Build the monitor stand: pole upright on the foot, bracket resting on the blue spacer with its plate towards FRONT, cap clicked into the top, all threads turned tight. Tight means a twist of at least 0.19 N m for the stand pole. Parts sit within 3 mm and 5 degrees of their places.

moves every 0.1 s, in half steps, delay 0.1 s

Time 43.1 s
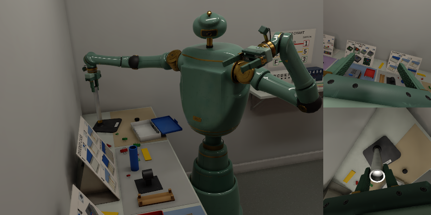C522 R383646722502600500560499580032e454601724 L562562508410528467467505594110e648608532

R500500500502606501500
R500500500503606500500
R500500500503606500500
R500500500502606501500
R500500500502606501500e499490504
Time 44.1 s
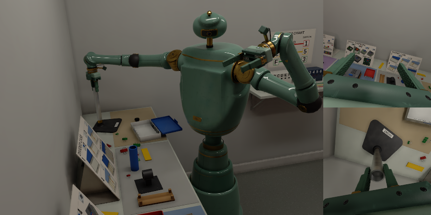C522 R383646722502600500552499415032e454599725 L562562508410528467467505594110e648608532

R500500500502606501500
R500500500502606501500
R500500500503608500500
R500500500503606500500
R500500500503606500500
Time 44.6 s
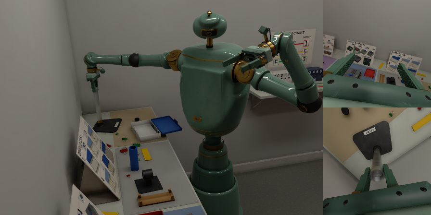C522 R383647722502600499459500409032e454598725 L562562508410528467467505594110e648608532

R499500502503606500500
R499500502503606500500
R500500500503608500500
R500500500503606500500
R500500500503606500500
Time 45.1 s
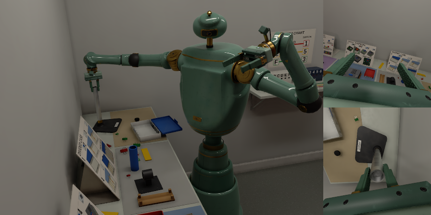C522 R383647722502600499404501473032e454598725 L562562508410528467467505594110e648608532

R502500501503606500500
R502500501503600500500
R500500500501564498500
hold
R502500501500504500500
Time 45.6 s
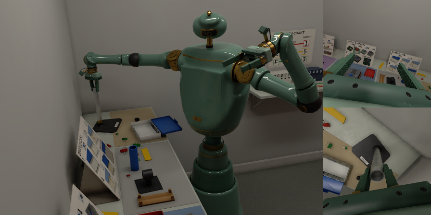C522 R383647722502600500417502556032e454597725 L562562508410528467467505594110e648608532

hold
hold
R500500500500500500510
hold
hold
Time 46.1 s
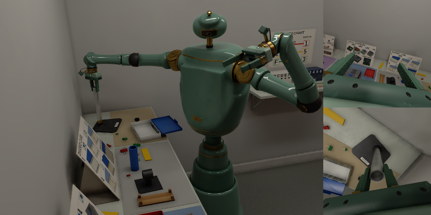C522 R383647722501600500417501556037e454597725 L562562508410528467467505594110e648608532

hold
R502500501500492500500
R502500501500452500500
R500498500498410499500
R500498500498390499500
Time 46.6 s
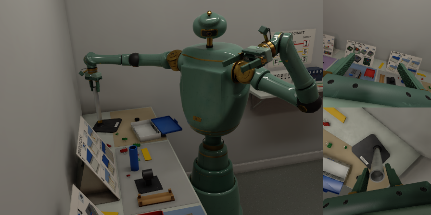C522 R383647722502600500407501536042e454598725 L562562508410528467467505594110e648608532

R500500500497388500500
R502500501497386500500
R502498501498384499500
R500498500498384499500
R500500500498386499500e498496499
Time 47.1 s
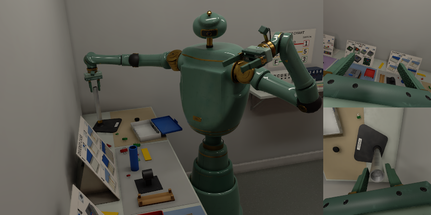C522 R383647722502600500422501437042e454598725 L562562508410528467467505594110e648608532

R500500500498386499500
R502498501497386500500
R502500501497386500500
R500500500498386499500
R500500500498384499500
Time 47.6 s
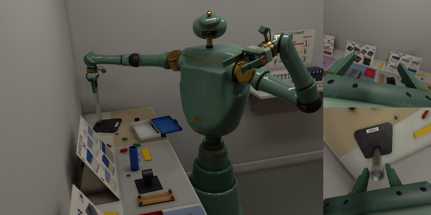C522 R383647722502600499515499401042e454598725 L562562508410528467467505594110e648608532

R500498500497386500500
R500500500497386500500
R500500500500386500500
R500500500500384500500
R502500501498384499500
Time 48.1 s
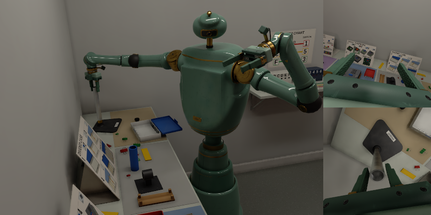C522 R383647722502600499589498454042e454599724 L562562508410528467467505594110e648608532

R502498501497384500500
R500498500497386500500
R500498500497386500500
R500500500498386499500
R500500500500386500500
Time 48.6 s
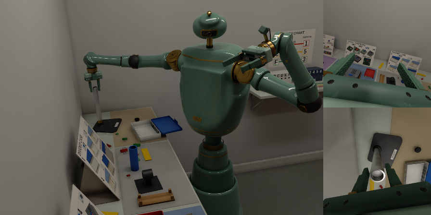C522 R383647722502600499578499562042e454600724 L562562508410528467467505594110e648608532

R500500500497386500500
R500500500497384500500
R502500501497392500500
R502500501500432500500
R500498500500474500500
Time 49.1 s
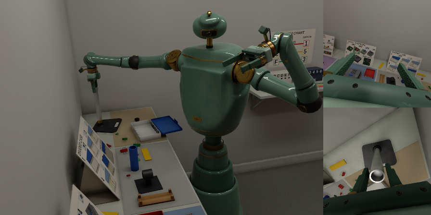C522 R383647722502600499491501600042e454602724 L562562508410528467467505594110e648608532

hold
hold
R502500501500502500460
R502500501500502500460
R500498500500500500460
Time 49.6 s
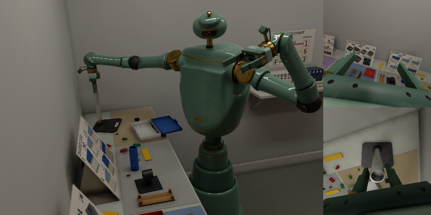C522 R383647722502600500486501599040e454602724 L562562508410528467467505594110e648608532

R500498500
R500498500500508500500
R500498500500544500500
R500498500502582501500
R500498500502602501500
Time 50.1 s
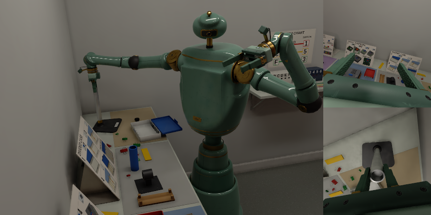C522 R383647722502600499507500600032e454601724 L562562508410528467467505594110e648608532

R500498500503606500500
R500498500503606500500
R500498500503606500500
R500498500503608500500
R500498500503606500500
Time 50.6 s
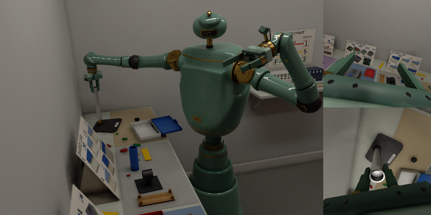C522 R383647722502600499581499559032e454601724 L562562508410528467467505594110e648608532

R500498500503606500500
R500500500503606500500
R500500500503606500500
R500500500503606500500
R500500500503606500500
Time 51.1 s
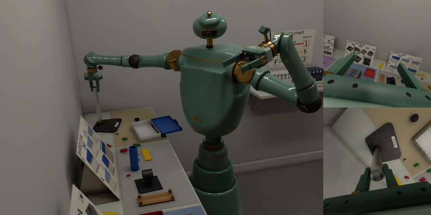C522 R383647722501600499594499466032e454600725 L562562508410528467467505594110e648608532

R500500500503608500500
R500500500503608500500
R500500500503606500500
R500500500502606501500
R500500500502606501500
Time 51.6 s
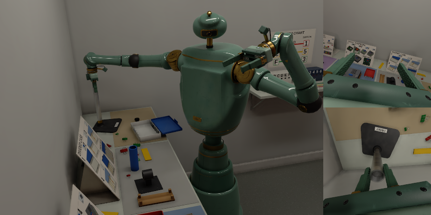C522 R383647722502600500516499401032e454599725 L562562508410528467467505594110e648608532

R500500500502606501500
R500500500502606501500
R500500500502606501500
R500500500503606500500
R500500500503608500500e498490499
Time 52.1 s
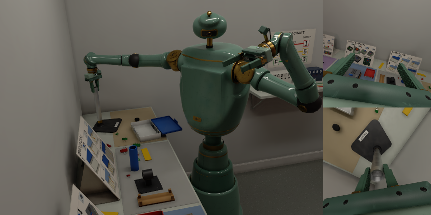C522 R383647722502600500427501431032e454598725 L562562508410528467467505594110e648608532

R500500500503606500500
R500500500503606500500
R500500500503606500500
R500500500503606500500
R500500500503600500500
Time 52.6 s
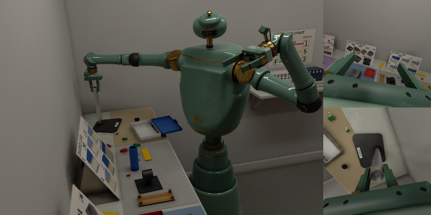C522 R383647722501600499402502521032e454597725 L562562508410528467467505594110e648608532

R500500500501564498500
R500500500500524500500
hold
hold
R500498500500500500510
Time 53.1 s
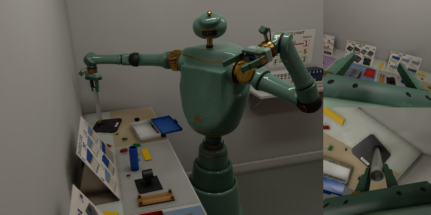C522 R383647722501600500417501556032e454597725 L562562508410528467467505594110e648608532

hold
hold
hold
R502500501500492500500
R502500501500456500500
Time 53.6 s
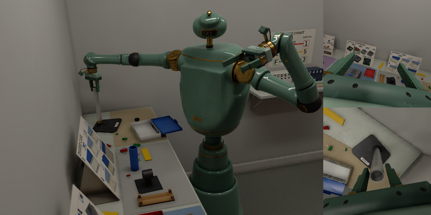C522 R383647722501600500416501555042e454597725 L562562508410528467467505594110e648608532

R500500500498418499500
R500500500498400499500
R500500500498396499500
R502498501497394500500
R502498501497394500500
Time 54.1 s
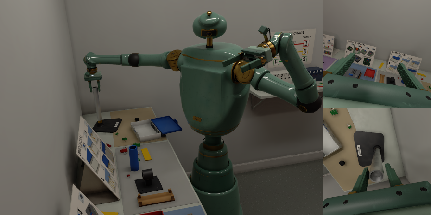C522 R383647722502600499404502472042e454598725 L562562508410529467467505594110e648608532

R502498501498394499500
R500500500498394499500
R500500500498394499500
R500500500497394500500
R500500500497394500500
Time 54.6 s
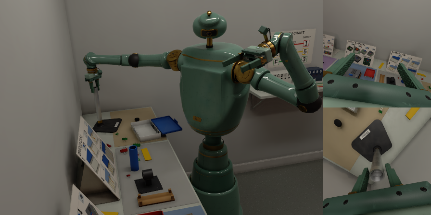C522 R383647722502600499468500405042e454598725 L562562508410529467467505594110e648608532

R502500501500394500500
R501500498500394500500
R500498500498396499500
R500498500497396500500
R500500500497394500500
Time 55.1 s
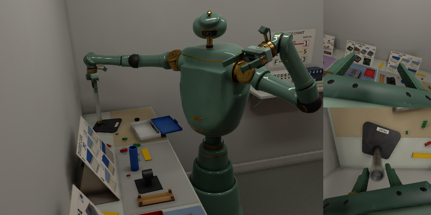C522 R383647722502600500552499414042e454599724 L562562508410528467467505594110e648608532

R502500501498394499500
R502500501498394499500
R500498500499394502500
R500498500499396502500
R502500501498394499500e500496500
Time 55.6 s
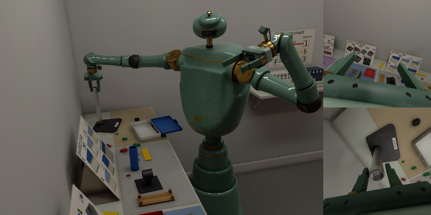C522 R383647722501600500600499504042e454600725 L562562508410528467467505594110e648608532

R500500500498394499500
R499498502497394500500
R500500500497396500500
R502500501498396499500
R500498500500402500500
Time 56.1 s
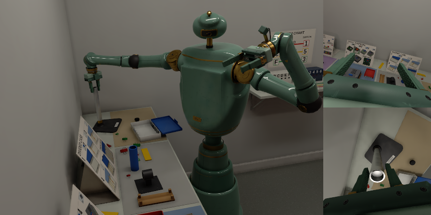C522 R383647722502600499554499584042e454600724 L562562508410528467467505594110e648608532

R500498500499436502500
R500500500
R502500501500496500500
hold
R500498500500500500460
R500498500500500500460
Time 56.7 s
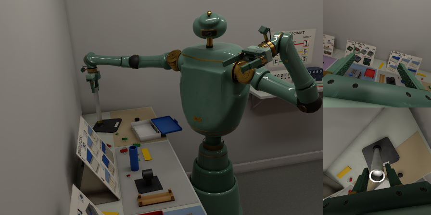C522 R383647722502600500528500596042e454601724 L562562508410528467467505594110e648608532

R500500500500500500467
hold
R500500500500508500500
R500500500500544500500
R500500500502582501500
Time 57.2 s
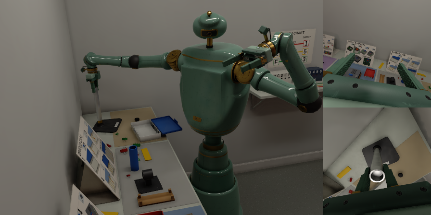C522 R383647722502600500530500595032e454601724 L562562508410528467467505594110e648608532

R500500500502602501500
R500500500502604501500
R500500500503606500500
R500500500503606500500
R500500500503606500500
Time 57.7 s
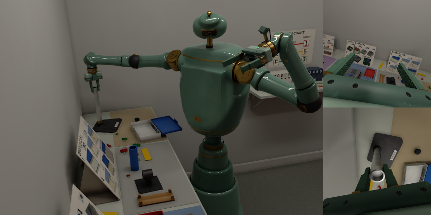C522 R383647722502600499595499530032e454600725 L562562508410528467467505594110e648608532

R500500500503604500500
R500500500503604500500
R500500500503606500500
R500500500503606500500
R500500500503606500500
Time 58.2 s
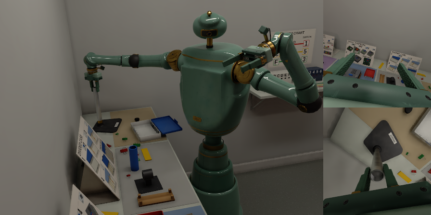C522 R383647722501600500579499439032e454599725 L562562508410528467467505594110e648608532

R500500500503606500500
R500500500502606501500
R500500500502606501500
R500500500502606501500
R500500500502604501500
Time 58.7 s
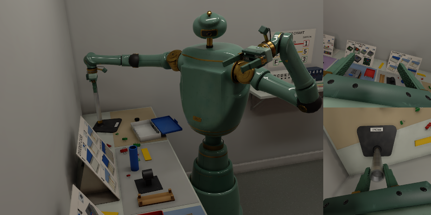C522 R383647722502600500504500400032e454599725 L562562508410528467467505594110e648608532

R500500500502606501500
R500500500503606500500
R500500500503604500500
R500500500503606500500
R500500500503608500500
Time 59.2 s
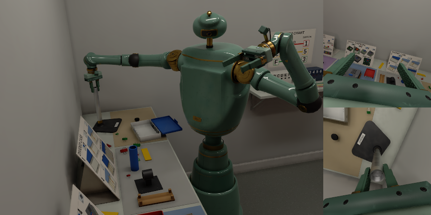C522 R383647722502600499415501447032e454598725 L562562508410528467467505594110e648608532

R500500500503606500500
R500500500503606500500
R500500500503606500500
R500500500503598500500
R500500500501562498500
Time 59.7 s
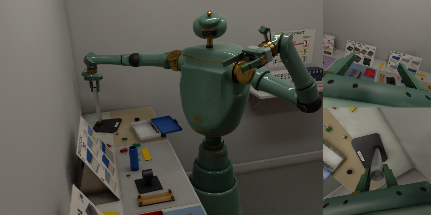C522 R383647722501600499408502540032e454598725 L562562508410528467467505594110e648608532

R500500500500524500500
hold
hold
hold
hold
R500500500500498500510
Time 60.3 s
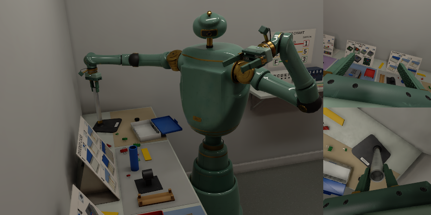C522 R383647722501600499418501557032e454598725 L562562508410528467467505594110e648608532

hold
hold
hold
R502498501500478500500
R502498501498436499500
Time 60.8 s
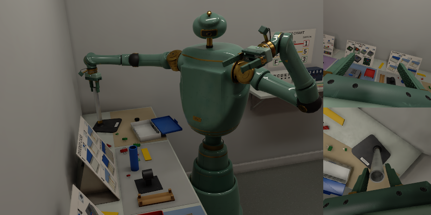C522 R383647722501600500414501551042e454598725 L562562508410528467467505594110e648608532

R500500500498406499500
R500500500498396499500
R500500500500394500500
R502500501497394500500
R502498501497396500500e502496504
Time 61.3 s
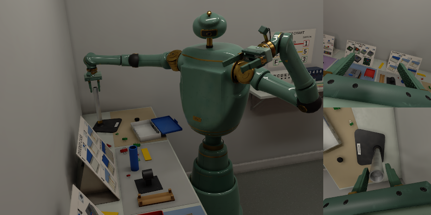C522 R383648722502600500407501463042e454598725 L562562508410528467467505594110e648608532

R500498500498396499500
R500498500498394499500
R500500500498394499500
R500500500497394500500
R500500500497394500500
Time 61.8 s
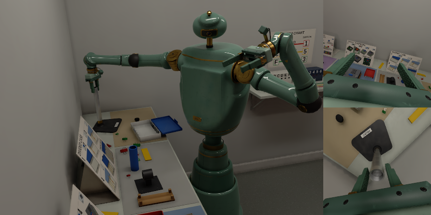C522 R383647722502600499477500403042e454599725 L562562508410529467467505594110e648608532

R502500501498394499500
R503500500500394500500
R500500500500396500500
R500498500497396500500
R500500500498394499500
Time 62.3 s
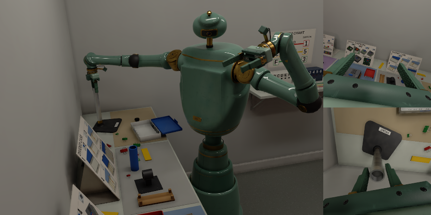C522 R383647722502600499567499426042e454599725 L562562508410528467467505594110e648608532

R502500501498394499500
R500500500498394499500e498496499
R500498500497394500500
R500498500497396500500
R502500501497394500500
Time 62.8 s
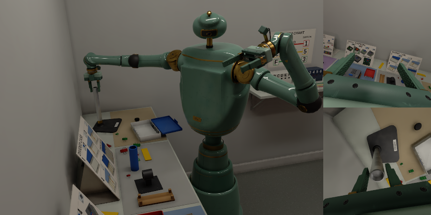C522 R383647722502600499599498513042e454599724 L562562508410529467467505594110e648608532

R500500500499396502500
R499498502500396500500
R500498500498394499500
R500500500497394500500
R502500501499418502500
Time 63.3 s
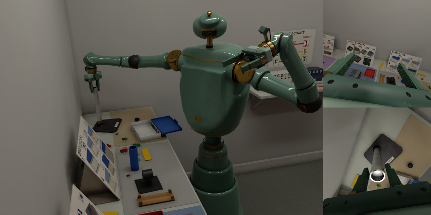C522 R383647722502600499546500589042e454601724 L562562508410529467467505594110e648608532

R502498501500458500500
hold
hold
hold
R500500500500500500460
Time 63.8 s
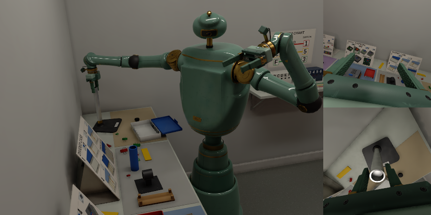C522 R383647722502600500529500596042e454601724 L562562508410529467467505594110e648608532

R500500500500500500460
R500500500500500500469
hold
R500500500500524500500
R500500500502568501500
R500500500502602501500
